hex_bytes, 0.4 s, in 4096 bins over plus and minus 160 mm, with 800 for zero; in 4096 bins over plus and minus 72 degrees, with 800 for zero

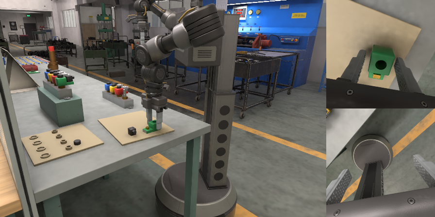R -129 90 1495, 0 100 0, -13 0 99, 110. L -35 369 860, 0 100 0, 63 0 -77, 52. Base. Camera 1253, 0 33 94, 100 0 0

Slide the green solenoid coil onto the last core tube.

8008008008008008000007FC8007FF800800800DDE800800800
